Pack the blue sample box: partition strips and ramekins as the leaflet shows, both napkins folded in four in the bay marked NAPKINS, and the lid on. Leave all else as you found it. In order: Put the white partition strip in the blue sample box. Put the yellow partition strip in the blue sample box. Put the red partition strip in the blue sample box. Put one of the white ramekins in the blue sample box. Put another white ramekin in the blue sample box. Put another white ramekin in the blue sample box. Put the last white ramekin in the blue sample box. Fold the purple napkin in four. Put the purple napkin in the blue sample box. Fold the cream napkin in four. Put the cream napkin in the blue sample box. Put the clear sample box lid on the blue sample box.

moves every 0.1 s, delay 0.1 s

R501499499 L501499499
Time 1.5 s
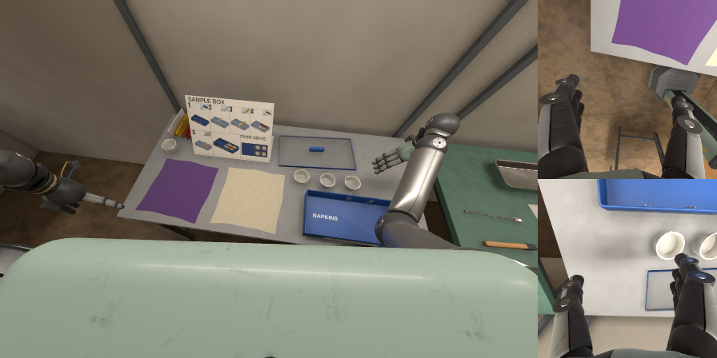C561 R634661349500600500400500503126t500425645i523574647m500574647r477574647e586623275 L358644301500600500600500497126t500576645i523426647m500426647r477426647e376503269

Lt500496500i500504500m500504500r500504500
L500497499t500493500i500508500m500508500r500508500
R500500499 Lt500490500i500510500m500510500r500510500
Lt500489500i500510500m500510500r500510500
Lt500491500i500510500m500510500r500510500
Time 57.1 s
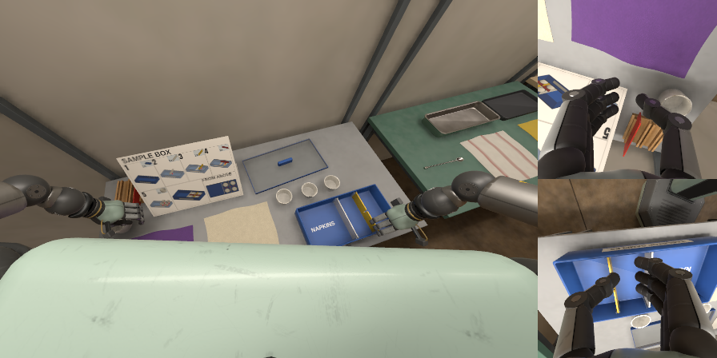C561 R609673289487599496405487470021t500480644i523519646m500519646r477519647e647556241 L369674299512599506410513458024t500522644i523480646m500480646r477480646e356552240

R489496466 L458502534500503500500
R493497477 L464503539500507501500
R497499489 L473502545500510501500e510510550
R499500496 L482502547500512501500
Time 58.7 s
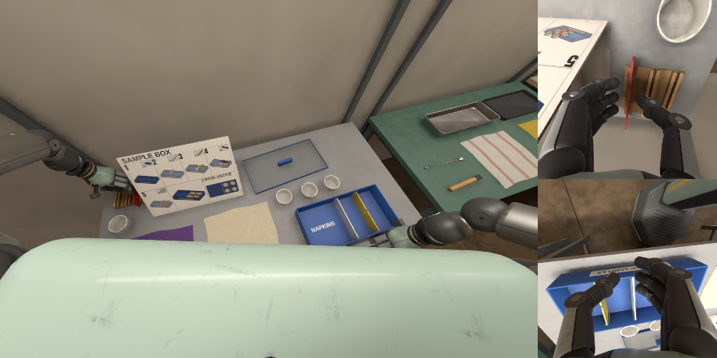C561 R604671274487599496406486470021t500480644i523519646m500519646r477519647e648550233 L347676332512599503404512476024t500522644i523480646m500480646r477480646e364560274

hold
hold
L501509499
L502520499
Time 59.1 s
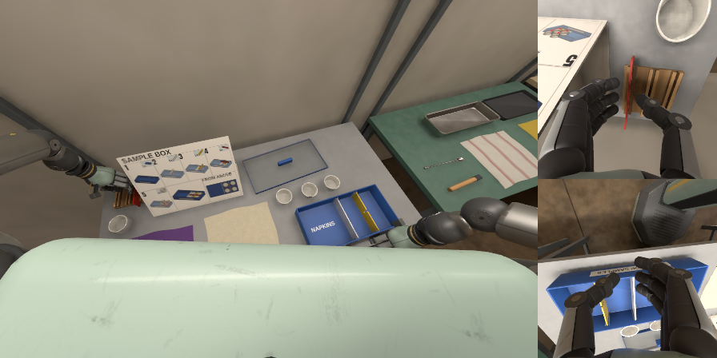C561 R604671274487599496406487470021t500480644i523519646m500519646r477519647e648550233 L347677332512599503404512476024t500522644i523480646m500480646r477480646e364560274

L503523499
L502522499
L501518499
L501515499
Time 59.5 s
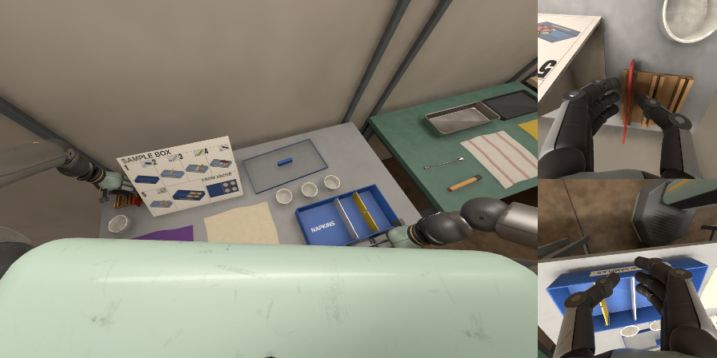C561 R604671274487599496406487470021t500480644i523519646m500519646r477519647e648550233 L347687332512599503404512476024t500522644i523480646m500480646r477480646e366565278

L501513499
L500512499
L500507499
hold
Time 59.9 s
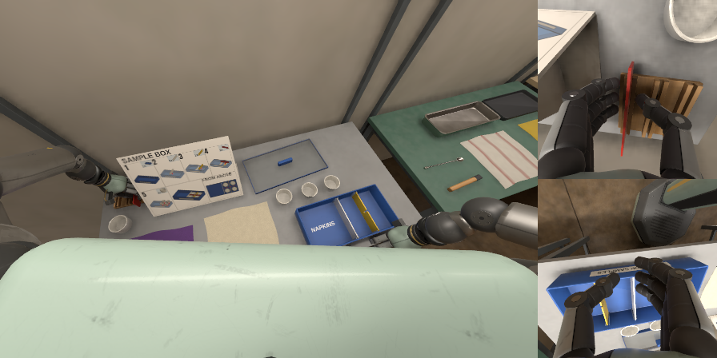C561 R604671274487599496406487470021t500480644i523519646m500519646r477519647e648550233 L347693332512599503404512476024t500522644i523480646m500480646r477480646e369570280

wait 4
L500499499
hold
hold
Li500501500m500501500r500501500
Lt500496500i500505500m500505500r500504500
hold
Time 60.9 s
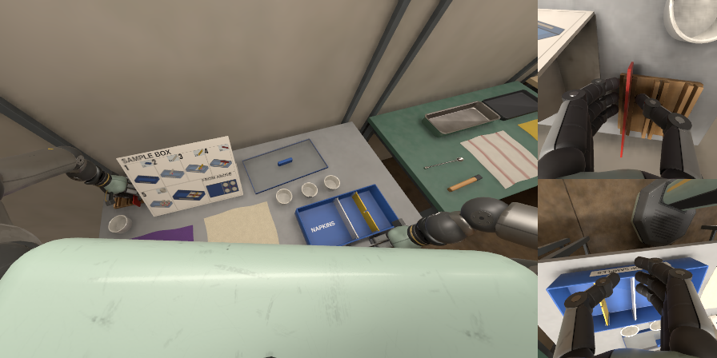C561 R604671274487599496406487470021t500480644i523519646m500519646r477519647e648550233 L347693332512599503404512476023t500522644i523481646m500481646r477481646e369570280

L500499499i500505500m500505500r500504500
Lt500496500i500505500m500505500r500504500
Li500505500m500505500r500504500
Lt500497501i500505500m500505500r500505500
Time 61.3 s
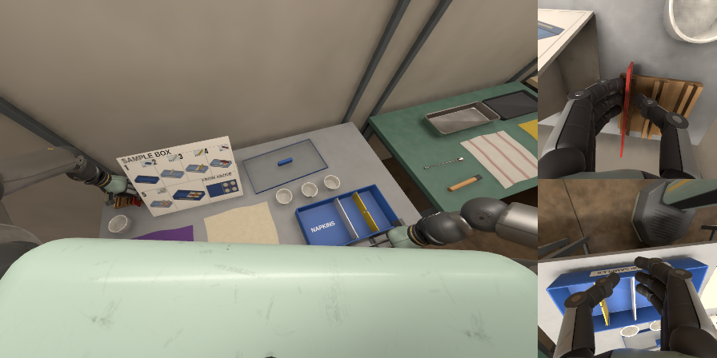C561 R604671274487599496406487470021t500480644i523519646m500519646r477519647e648550233 L347693332512599503404512476013t500517644i523487647m500487647r477486646e369570280

Lt500496501i500505500m500505500r500505500
Lt500496500i500505500m500505500r500505500
Lt500495500i500505500m500505500r500505500
Lt500495500i500504500m500504500r500505500
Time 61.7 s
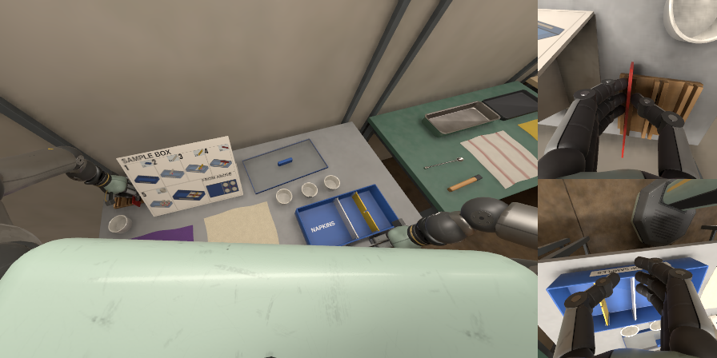C561 R604671274487599496406487470021t500480644i523519646m500519646r477519647e648550233 L347693332512599503404512476003t500513645i523493647m500492647r477491647e369570280

Lt500495498i500503499m500503499r500502499
Lt500483491i500509495m500509495r500508496
Lt500472483i500515492m500515492r500514493
L500497499t500470480i500517491m500517491r500516492
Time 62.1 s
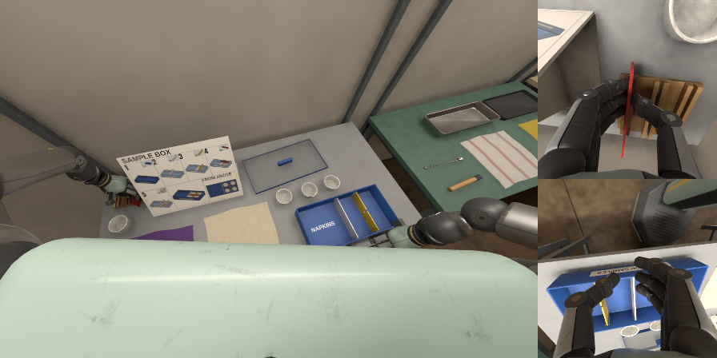C561 R604671274487599496406487470021t500480644i523519646m500519646r477519647e648550233 L347693332512599503404512476000t500511644i523495646m500494646r477494646e369570280

L500489499m500518491
L500479499t500471481i500517491r500516492
L501470499
L500464497
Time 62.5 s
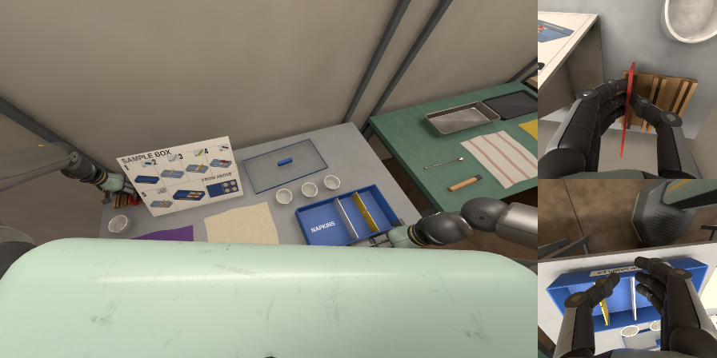C561 R604671274487599496406487470021t500480644i523519646m500519646r477519647e648550233 L347687332512599503404512476000t500510644i523495646m500494646r477494646e367567278

L495463490
L493467480
L500478466500500500500
L510491453
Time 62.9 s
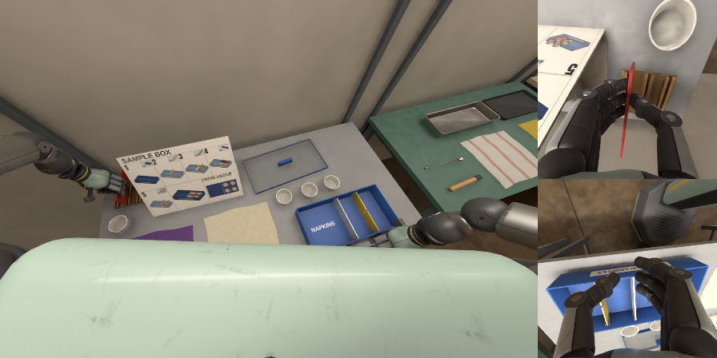C561 R604671274487599496406486470021t500480644i523519646m500519646r477519647e648550233 L345673326512599503404512476000t500510644i523495646m500494646r477494646e361558269

L516498446
L517499446
L517499448
L518499448500502500500e500492454
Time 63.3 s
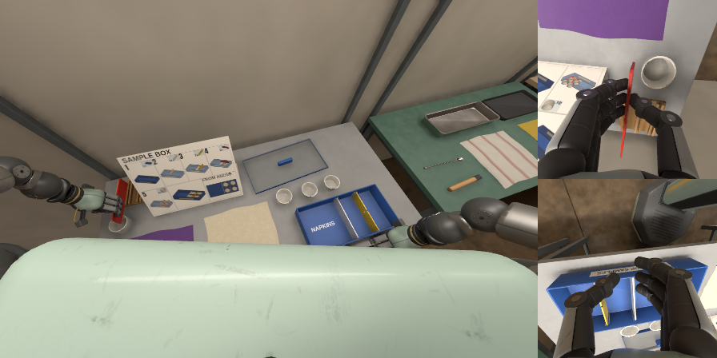C561 R604671274487599496406487470021t500480644i523519646m500519646r477519647e648550233 L352672304512599503404512476000t500510644i523495646m500494646r477494646e356553248

L524499455500509500500e501495461
L531500463500517500500
L530500477500526500500
L528499491500531500500
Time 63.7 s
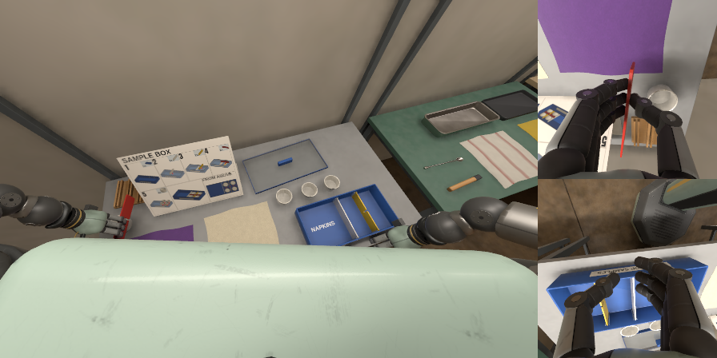C561 R604671274487599496406487470021t500480644i523519646m500519646r477519647e648550234 L363672286512599501401512494000t500510644i523495646m500494646r477494646e356550231

L533499505499527500500
L542500512499523500500
L548500515500519499500
L551499516500517499500
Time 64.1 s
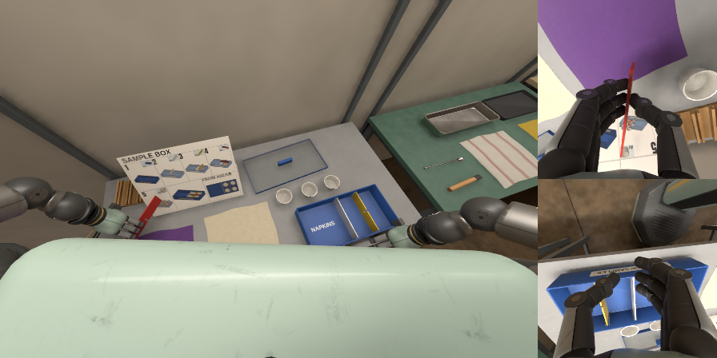C561 R604671274487599496406487470021t500480644i523519646m500519646r477519647e648550234 L379672289511599496406512532000t500510644i523495646m500494646r477494646e356551236

L553498516500517500500
L553499516500517500500
L553499516500517500500
L553499517500517500500e512510552
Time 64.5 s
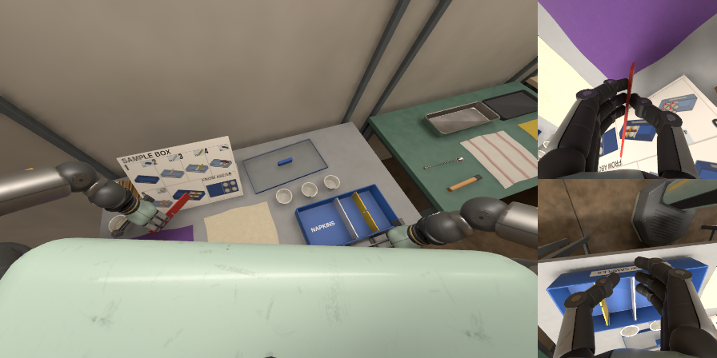C561 R604671274487599496406487470021t500480644i523519646m500519646r477519647e648550234 L401672296510599493417512555000t500510644i523495646m500494646r477494646e357555252

L553499517500517500500e517508556
L552499517500517500500
L554499515500518499500
L552499515500517499500
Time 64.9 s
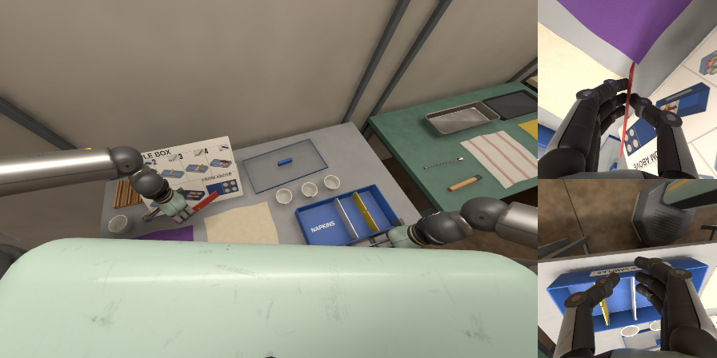C561 R604671274487599496406487470021t500480644i523519646m500519646r477519647e648550233 L424672303508599491434512574000t500510644i523495646m500494646r477494646e364559275

L550499515500516500500
L546499514500515500500t500472482m500518490r500517491e537506546
L534499510501511499500
L521499506501507499500
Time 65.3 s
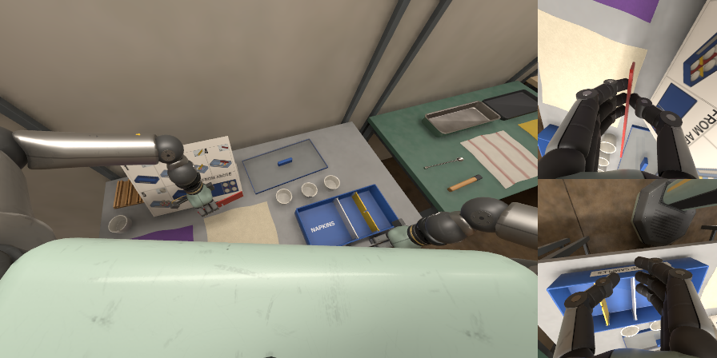C561 R604671274487599496406486470021t500480644i523519646m500519646r477519647e647550233 L445672310505599489454512588000t500510644i523495646m500495646r477494646e378564296

L508499501500503500500
L501499499
hold
hold
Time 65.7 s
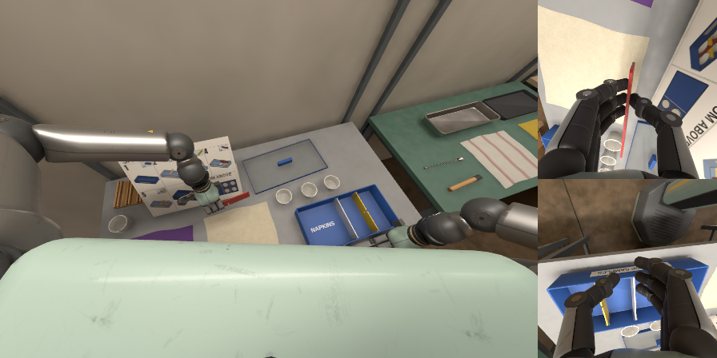C561 R604671274487599496406486470021t500480644i523519646m500519646r477519647e647550233 L448672311505599489457512590000t500510644i523495646m500495646r477494646e383564301

hold
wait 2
R499499499 L499500499
hold
hold
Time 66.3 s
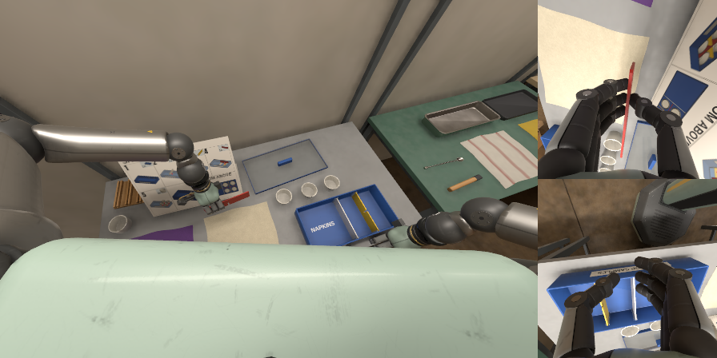C561 R604671274487599496406486470021t500480644i523519646m500519646r477519647e647550233 L448672311505599489457512590000t500510644i523495646m500495646r477494646e383564301

hold
B500499500
B500494499
B501487498
B501479497
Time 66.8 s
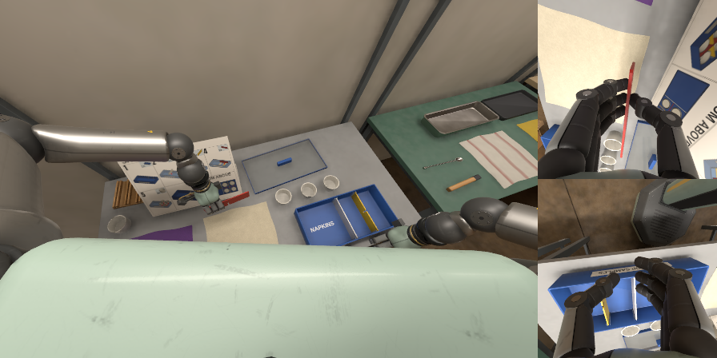C561 R604671274487599496405487470021t500480644i523519646m500519646r477519647e648550233 L449672311505599489457512590000t500510644i523495646m500495646r477494646e383564301

B501473496
B501466495
B502460495
B502454494
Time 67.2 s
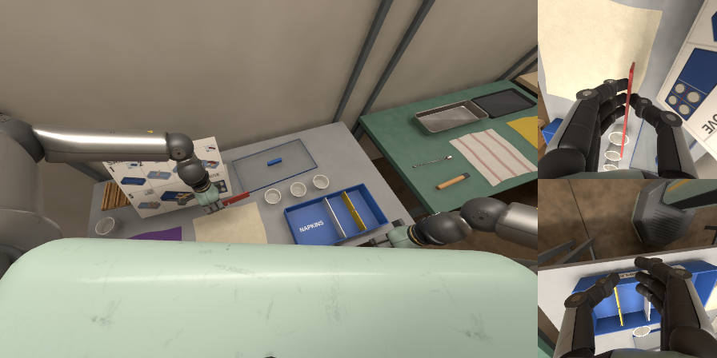C561 R604671274487599496406487470021t500480644i523519646m500519646r477519647e646550233 L449672311505599489457512590000t500510644i523495646m500495646r477494646e381564301

B502451493
B502446492
B503442492
B503438492
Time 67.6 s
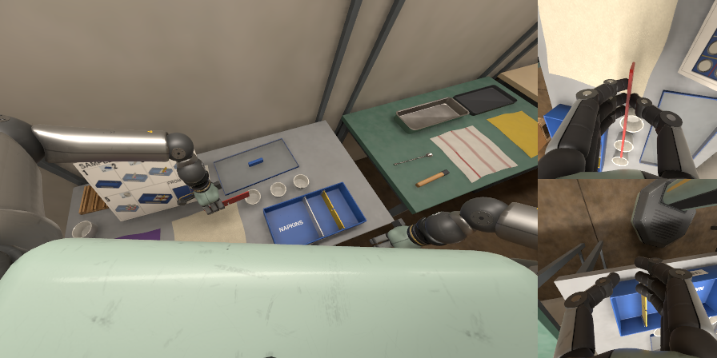C561 R604671274487599496406487470021t500480644i523519646m500519646r477519647e645550233 L449672311505599489457512590000t500510644i523495646m500495646r477494646e380564301

B502436491
B502434490
B503434491
B503433491
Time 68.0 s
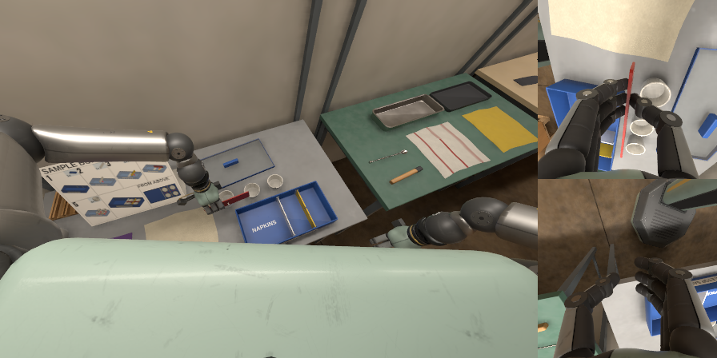C561 R604671274487599496406486470021t500480644i523519646m500519646r477519647e644550233 L448672311505599489457512590000t500510644i523495646m500495646r477494646e379564300

B502433491
B502434491
B503436491
B503438491
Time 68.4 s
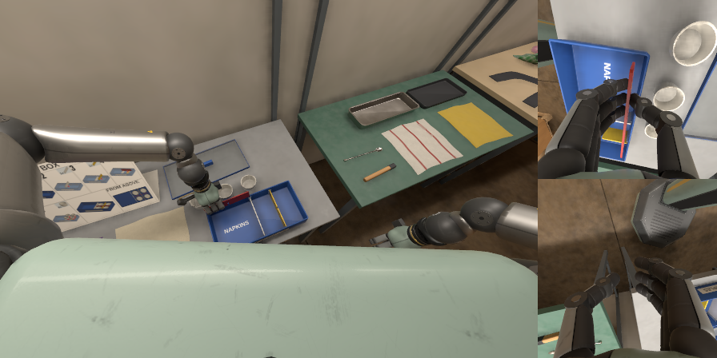C561 R604671274487599496406486470021t500480644i523519646m500519646r477519647e644550233 L448672311505599489457512590000t500510644i523495646m500495646r477494646e379564300

B502443492
B502447492
R497498499500500500500 B502452493
R497498499 B502456494
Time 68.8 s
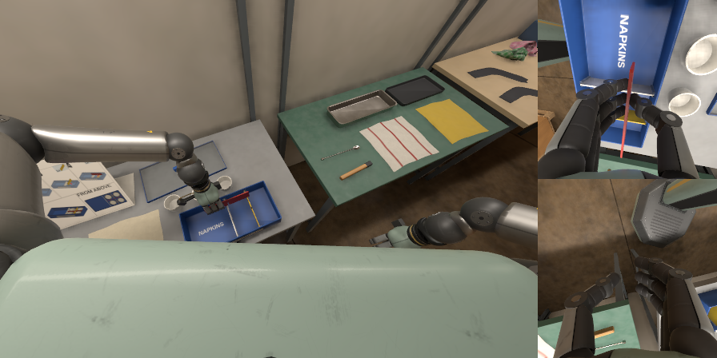C561 R603672274487599496406486470021t500480644i523519646m500519646r477519647e644550233 L448672311505599489457512590000t500510644i523495646m500495646r477494646e379564300

B501462495
Lt500472483m500519490 B501467495
B501474496
B501480497
